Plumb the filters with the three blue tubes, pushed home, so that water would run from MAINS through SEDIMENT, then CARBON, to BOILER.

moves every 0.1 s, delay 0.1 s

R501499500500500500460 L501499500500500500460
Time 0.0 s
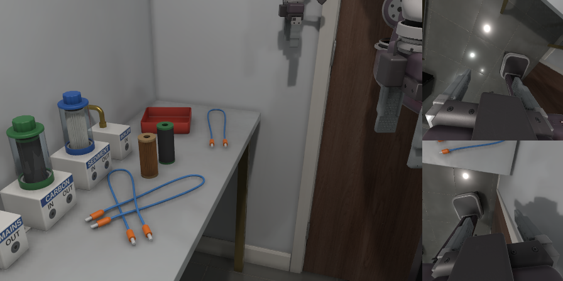C526 R568570588500600501499499600094e603465551 L563559371500600500499500600094e606461407

R499501496500501500460 L501500500500500500460
R497505489500501500460 L501502501500500500460
R493510480500502500474 L502504501500500500485
R489515471500503500500 L503506501
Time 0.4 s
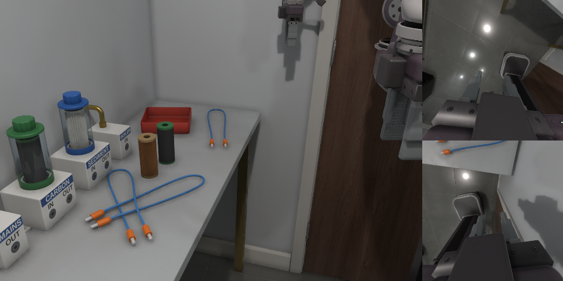C526 R567572585500600501500499600028e602466551 L563560372500600500499500600040e606461407

R485519462500504500500 L503507502500500501500
R482523455500505500500 L503509502
R481526451500505501500 L503509502
R480527448499505501500 L503510503
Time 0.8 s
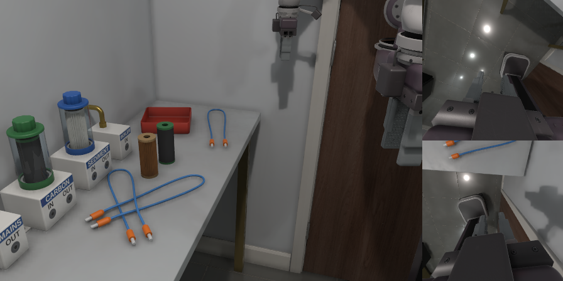C526 R560581568500600501506499600028e596468546 L564564372499600500499500600040e605461406

R480527448499506501500 L503510503
R479527448499506500500 L504510503
R480527448499506500500 L504510503
R480527449499505501500 L504510503
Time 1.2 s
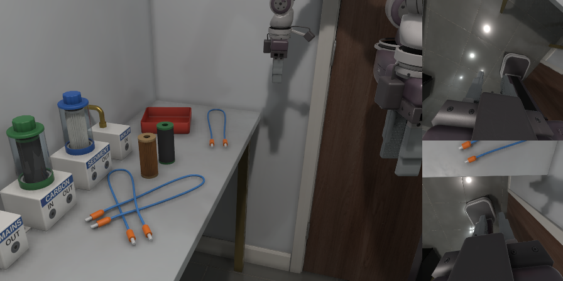C526 R551593547501600501514499599028e584474538 L565568373499600500499500600040e604462405

R482525453499505501500 L504509503
R484521460499505501500 L503507503
R487516469 L502505503
R491512478499502501500 L502503502
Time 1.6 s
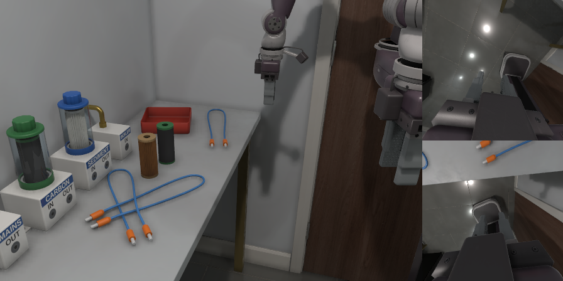C526 R543603529501600501521499598028e574482527 L566572374499600500499500600040e603463404

R495507487 L502501502
L502500501
R501500499
L502499501500500499500
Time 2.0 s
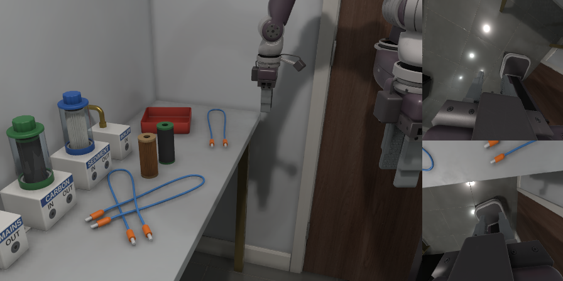C526 R541605524500600500523500597028e571486523 L566573375499600500499500600040e602464404

L501499501
hold
hold
hold
R501499501
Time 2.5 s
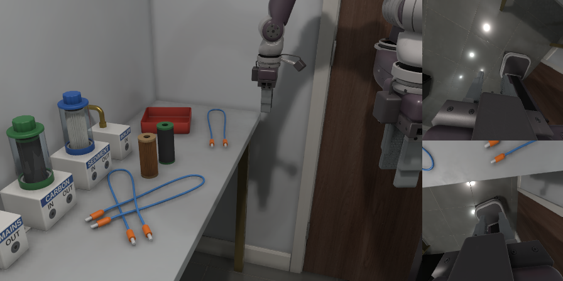C526 R541605524500600500522500597028e571486523 L566573375500600500499500600040e602464404

R502498501 L503498501
hold
R501499501
hold
hold
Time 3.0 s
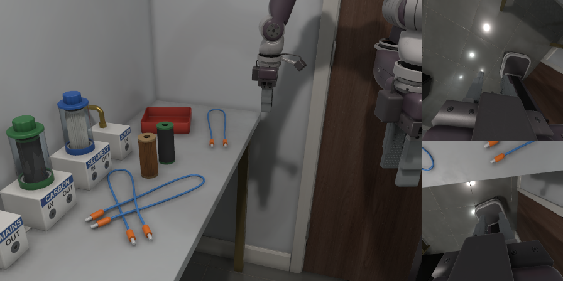C526 R541605524500600500522500597028e571485523 L567573375500600500499500600040e603464404

B501500500
B509502498
B522504494
B537507491
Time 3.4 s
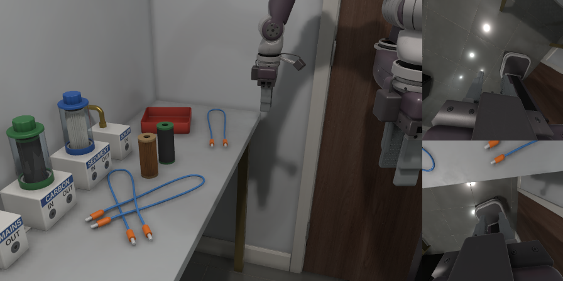C526 R540605524500600500523500597028e570486523 L565572375500600500500500600040e601464404

B547509489
B554510487
L497500500500500500500 B555510486
R502499501 B550509488
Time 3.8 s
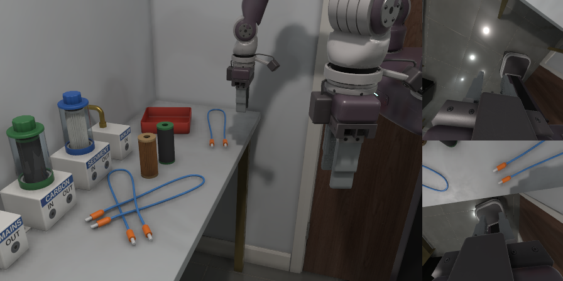C526 R520605524500600500526500597028e553486522 L540573374501600500503500600040e580464402

B541507490
B528505493
B514503496
hold
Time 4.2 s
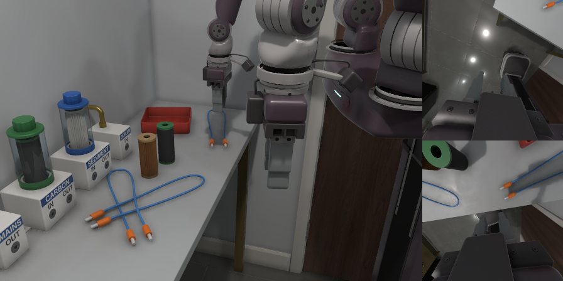C526 R506605524500600500529500596028e537485522 L522573374500600500506500600040e561463401

hold
hold
hold
hold
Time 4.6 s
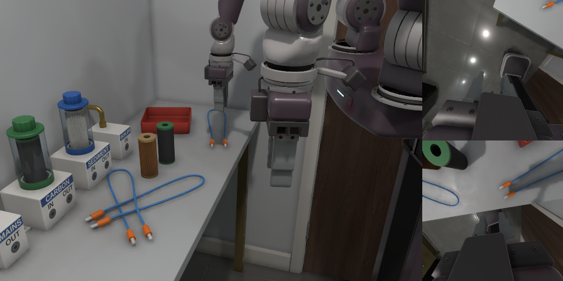C526 R507605524500600500529500596028e537485521 L523572374500600500506500600040e560463401

hold
L502499500
hold
hold
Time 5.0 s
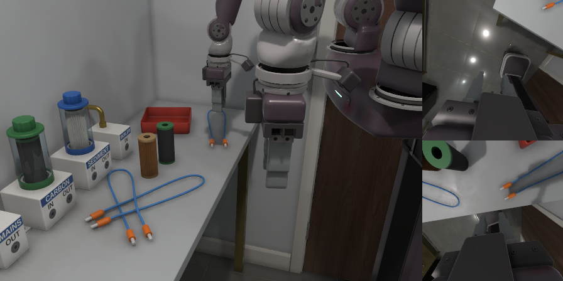C526 R506605524500600500529500596028e536485521 L522573374500600500506500600040e560463401

hold
R497503495500501500500 L500497501
R494507488 L501494501
R491511480500502500500 L502491501
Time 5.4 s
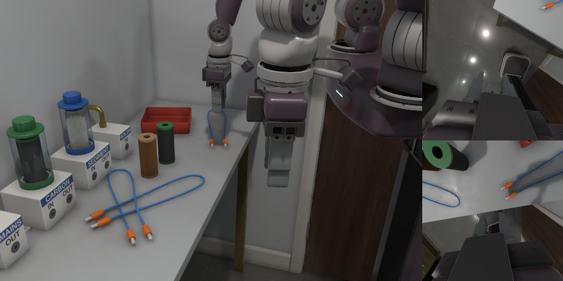C526 R505606523500600500530500596028e536486521 L522572374500600500506500600040e560463401

R487514473500503500500 L503489502
R483519465500504500500 L503485502
R480524459500505501500 L502483502
R479528457499505501500 L502482502
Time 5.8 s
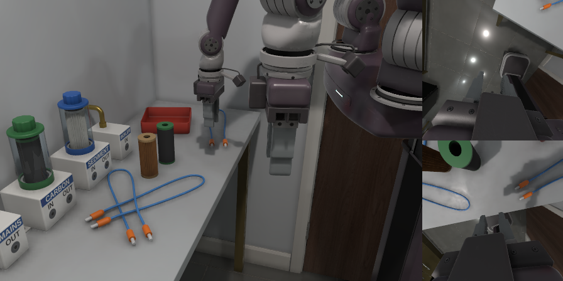C526 R499613510501600501534499594028e531493513 L523567374500600500506500600040e563461403

R480530459499505501500 L503483503
R485532469499504501500 L503486503
R491531481 L502489502
R496526491499501501500 L502492502
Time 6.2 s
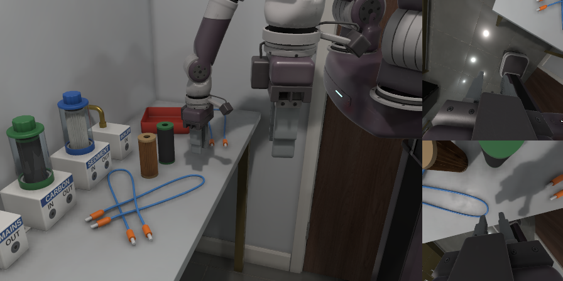C526 R491626495501600501540499592028e525507502 L523561375500600500506500600040e567459406

R499519497 L502495502
R500510500
hold
hold
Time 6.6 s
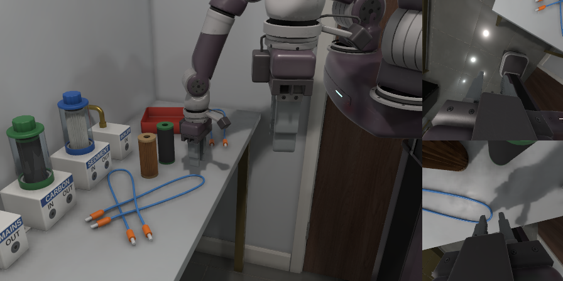C526 R490633493500600500541500591028e523515500 L524559375500600500506500600040e568459407

hold
R502504500 L501499501
R502510499500501500500
R502516499
R501519499
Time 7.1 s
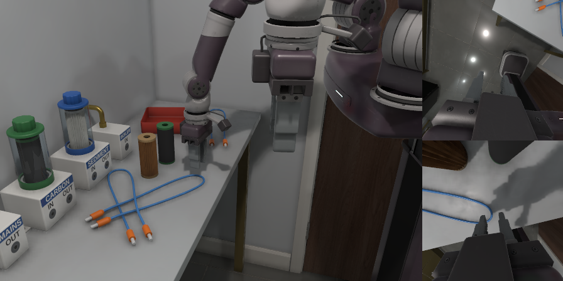C526 R490636493500600500541500591028e523517500 L524559375500600500506500600040e568459407

R502518500
R501513500
R501506501
hold
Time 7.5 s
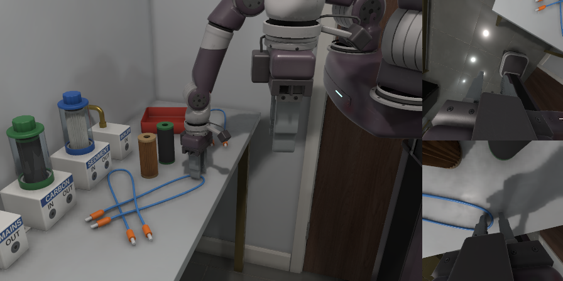C526 R491643493501600500541500591028e522524499 L523559375500600500506500600040e568459407

R501499501
hold
hold
R500501500
R500503500500501501500
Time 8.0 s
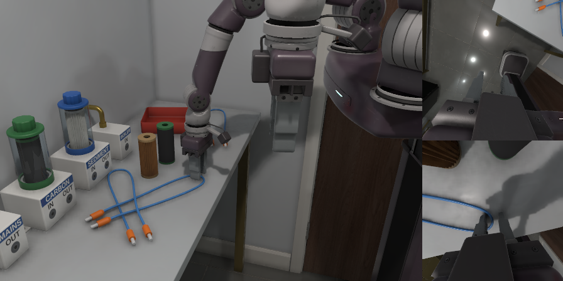C526 R490643493500600500541500591028e522524499 L523559375500600500506500600040e568459407

R501503500
R501499501500500500500
hold
hold
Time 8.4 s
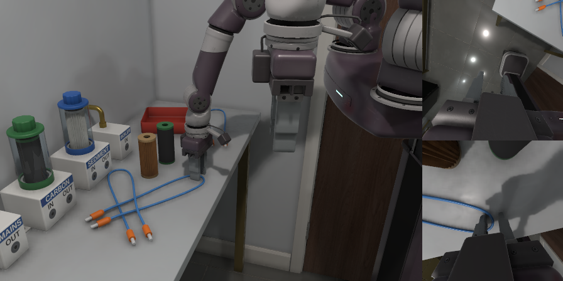C526 R490644492500600500542500591028e522525499 L524559375500600500506500600040e568459407

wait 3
R501499500
R501499500500500500472
hold
hold
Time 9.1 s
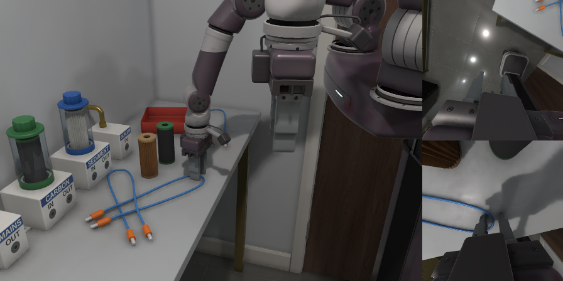C526 R490644492500600500542500591026e522525499 L523559375500600500506500600040e568459407

R501499501
hold
hold
R501493501
R501487501
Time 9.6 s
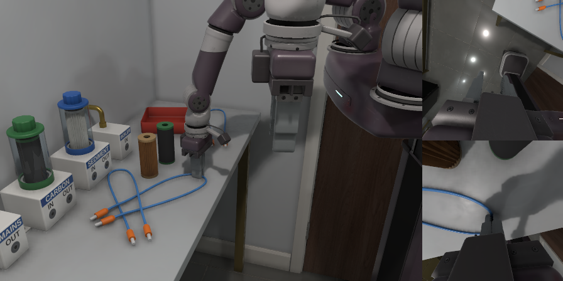C526 R490644492500600500542500591005e522525499 L523559375500600500506500600040e568459407

R501481501
R501477501500500501500
R500473500
R501471500499500502500
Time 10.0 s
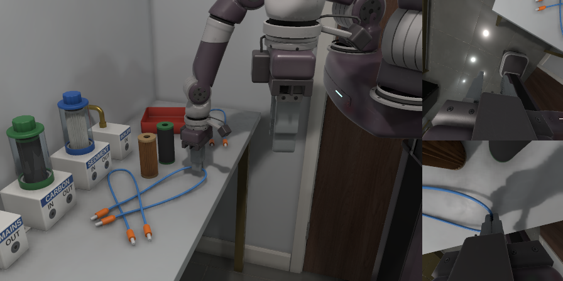C526 R490637492499600500542500591005e523518499 L523559375500600500506500600040e568459407

R501470501499500502500
R501470501499500502500
R501470501500500502500
R500468501500500503500
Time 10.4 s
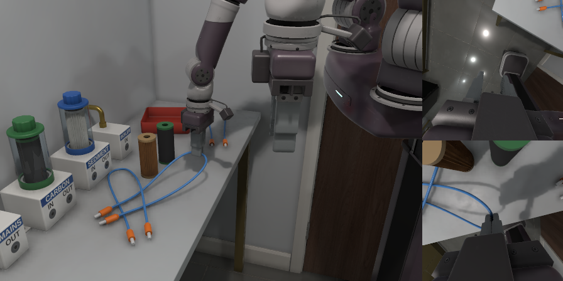C526 R490625492496600499542503591005e526507500 L524559375500600500506500600040e568459407

R501467501499500503500
R501468501499500503500
R501467501499500503500
R501467501499500502500
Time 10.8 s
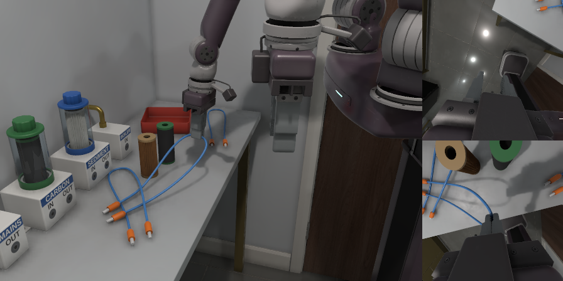C526 R490611492491600498541506591005e531495502 L523559375500600500506500600040e568459407

R500466501499500502500
R500465501499500503500
R501465501499500503500
R501464501499500503500
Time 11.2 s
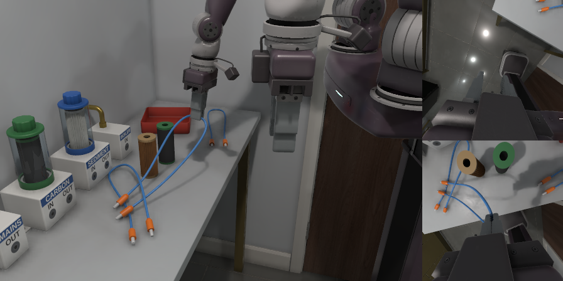C526 R490597492487599497541509591005e538485503 L523559375500600500506500600040e568459407

R500463501500499503500
R501462501500499503500
R501462501499500504500
R501462501499500504500
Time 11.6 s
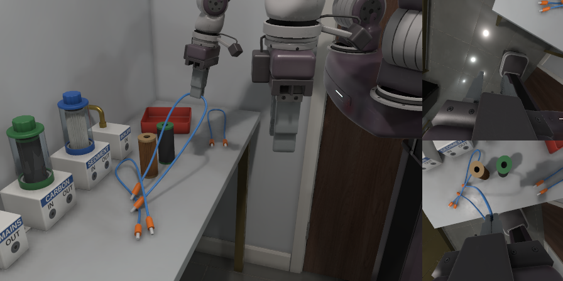C526 R490582492482598496540511591005e547475505 L523559375500600500506500600040e568459407

R501461501499500503500
R501460501499500503500
R500460501499499503500
R501462501499499503500
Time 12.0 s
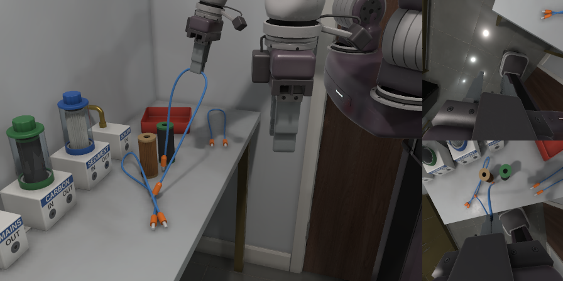C526 R490566493477597494539515591005e556467508 L524559375500600500506500600040e568459407

R501466501499500503500
R501472501500500503500
R500478501500500502500
R501484500
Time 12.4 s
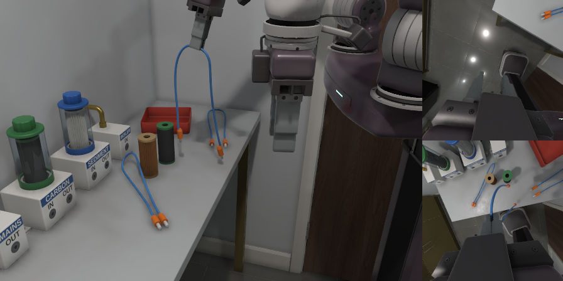C526 R490552493472596493538517591005e564462510 L524559375500600500506500600040e568459407

R501491500499500501500
hold
hold
hold
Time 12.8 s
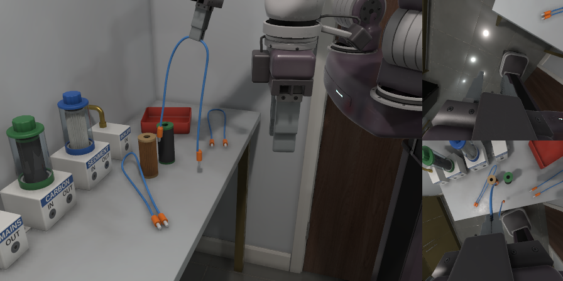C526 R490548492471595493537518591005e566461510 L523559375500600500506500600040e568459407

hold
hold
hold
hold
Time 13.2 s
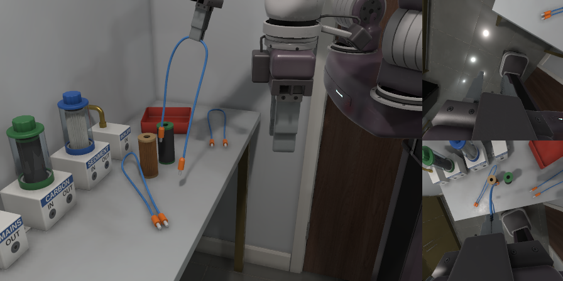C526 R490548492471595493537518591005e566461510 L523559375500600500506500600040e568459407

hold
hold
hold
hold
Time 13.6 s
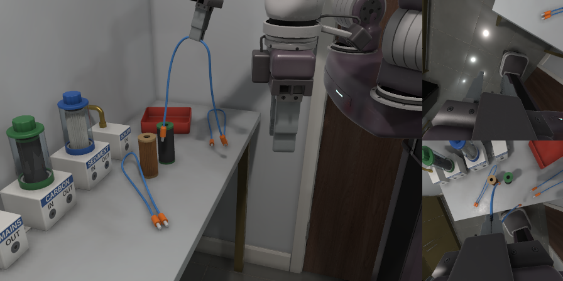C526 R490548492471595493537518591005e566461510 L523559375500600500506500600040e568459407

hold
hold
hold
hold
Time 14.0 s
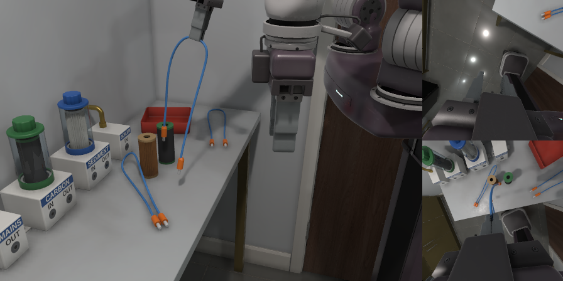C526 R490548492471595493537518591005e566461510 L523559375500600500506500600040e568459407

hold
hold
hold
hold
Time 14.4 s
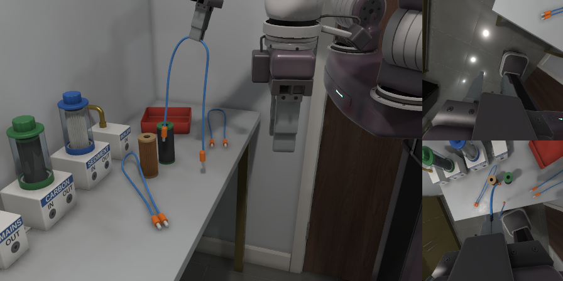C526 R490548492471595493537518591005e566461510 L523559375500600500506500600040e568459407

hold
hold
hold
hold
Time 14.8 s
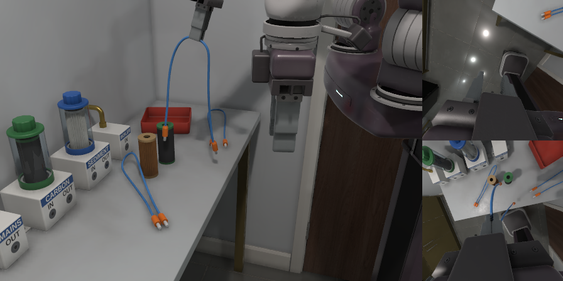C526 R490548492471595493537518591005e566461510 L523559375500600500506500600040e568459407

hold
hold
hold
hold
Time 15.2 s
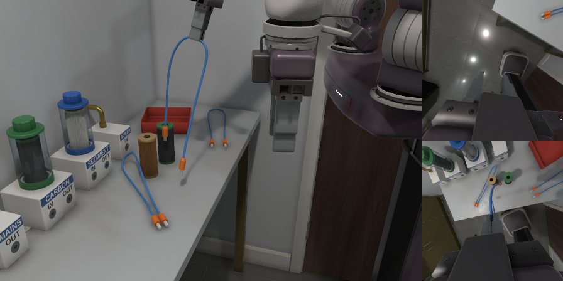C526 R490548492471595493537518591005e566461510 L523559375500600500506500600040e568459407

hold
hold
hold
hold
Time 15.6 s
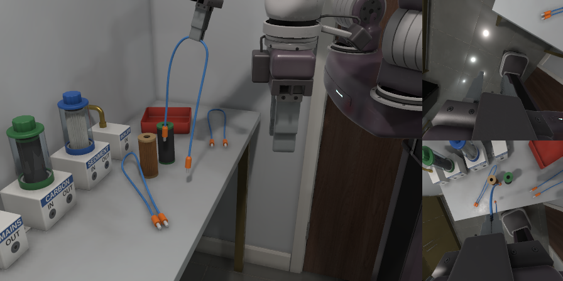C526 R490548492471595493537518591005e566461510 L523559375500600500506500600040e568459407

hold
hold
hold
hold
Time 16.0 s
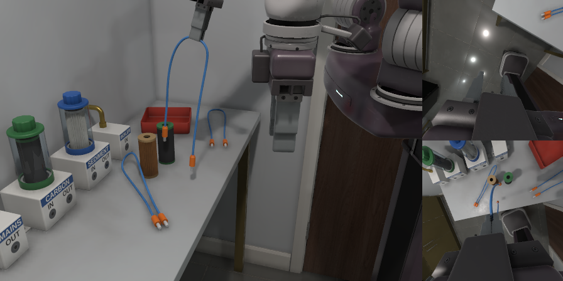C526 R490548492471595493537518591005e566461510 L523559375500600500506500600040e568459407

hold
hold
hold
hold
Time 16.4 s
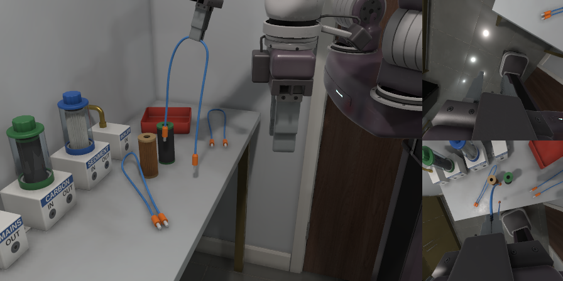C526 R490548492471595493537518591005e566461510 L523559375500600500506500600040e568459407

hold
hold
hold
hold
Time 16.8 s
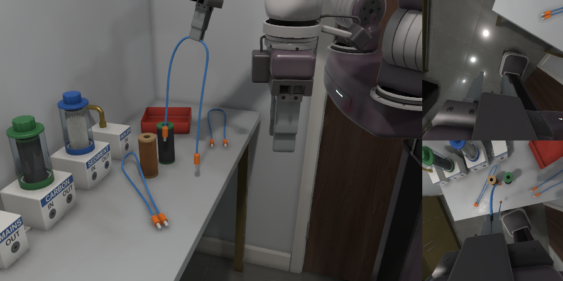C526 R490548492471595493537518591005e566461510 L523559375500600500506500600040e568459407

hold
hold
hold
hold
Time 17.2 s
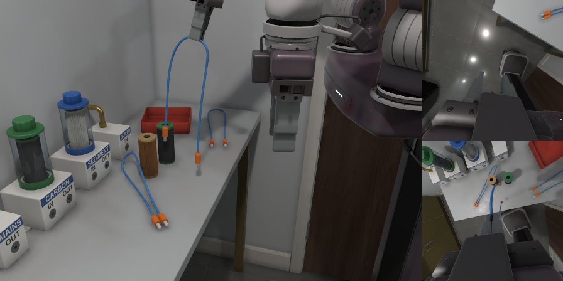C526 R490548492471595493537518591005e566461510 L523559375500600500506500600040e568459407

hold
hold
hold
hold
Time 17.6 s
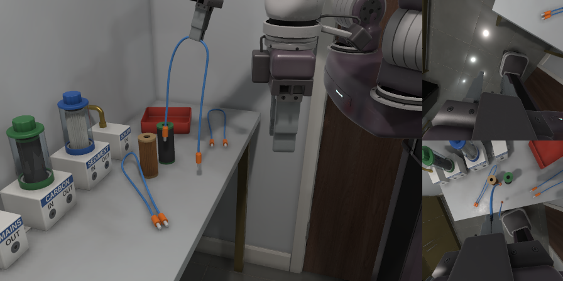C526 R490548492471595493537518591005e566461510 L523559375500600500506500600040e568459407

hold
hold
hold
hold
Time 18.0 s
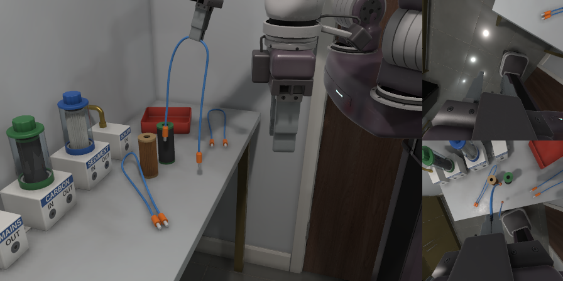C526 R490548492471595493537518591005e566461510 L523559375500600500506500600040e568459407

hold
R502499500501496500500
R503499499502492499500
R503499498503488499500
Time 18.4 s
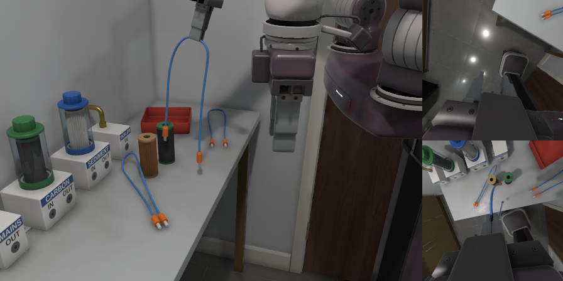C526 R490548492471596493536518592005e566461510 L523559375500600500506500600040e568459407

R504499497504484499500
R504499496505482499500
R504499496505481498500
R504500496505481499500
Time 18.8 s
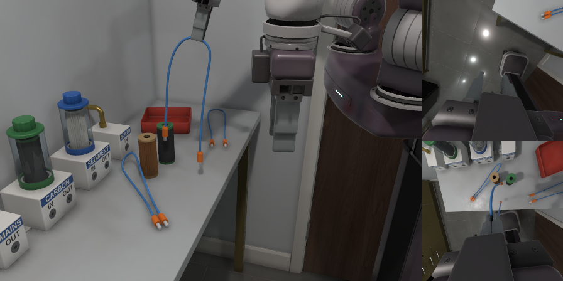C526 R491548491475596492516512598005e566461510 L523559375500600500506500600040e568459407

R504500496504481500500
R505499496505481500500
R504499497505481500500
R504499497505481501500
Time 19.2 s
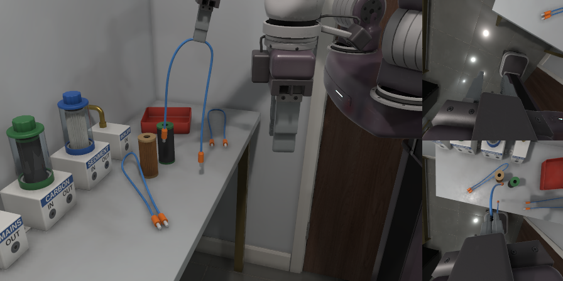C526 R492548489478597493488504599005e565461509 L523559375500600500506500600040e568459407

R504499496504481501500
R504499496505481501500
R503499496505481502500
R503499496504481503500
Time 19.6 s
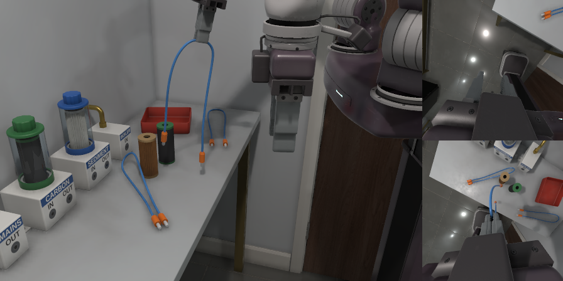C526 R493548487479598494461497592005e565462508 L523559375500600500506500600040e568459407

R503499496504481503500
R503499496504480503500
R503499496504481503500
R503500497503481503500
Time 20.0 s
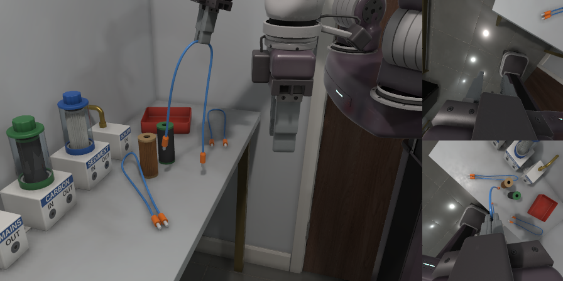C526 R494548485477597494437489577005e566461507 L523559375500600500506500600040e568459407

R503502499503481503500
R501509504503481502500
R499517510503483501500
R497527518503487499500
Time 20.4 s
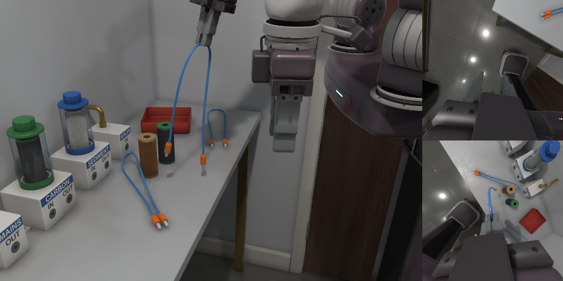C526 R494550484475597493418483555005e566461507 L524559375500600500506500600040e568459407

R496533524503492498500
R495536527503497496500
R495536528502499495500
R494535528502500496500
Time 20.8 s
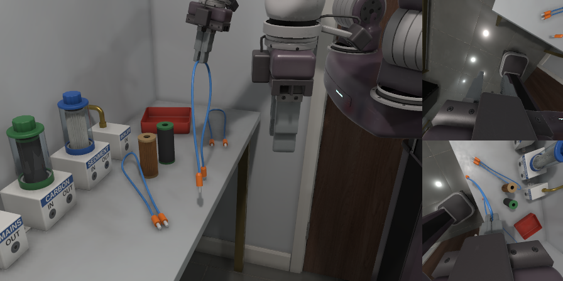C526 R492563493480598494411484543005e558466509 L523559375500600500506500600040e568459407

R495535528503500496500
R495535527503500496500
R495535527502500495500
R495536527502500496500
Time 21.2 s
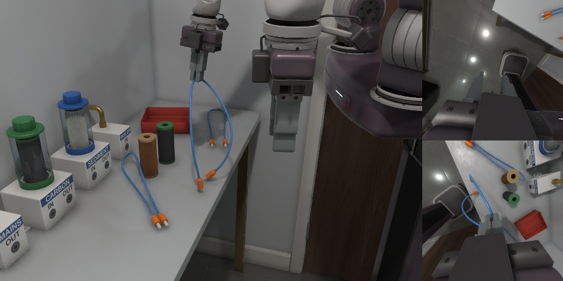C526 R490578504487599496410490542005e547473511 L523559375500600500506500600040e568459407

R495536526502500497500
R496536525502500497500
R496536524502500497500
R496536523502501498500
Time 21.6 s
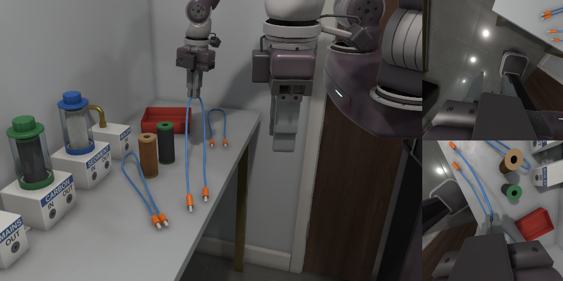C526 R487593514493600499409494541005e537484516 L523559375500600500506500600040e568459407

R496535522501501498500
R496535521
R496534520501500499500
R496534519
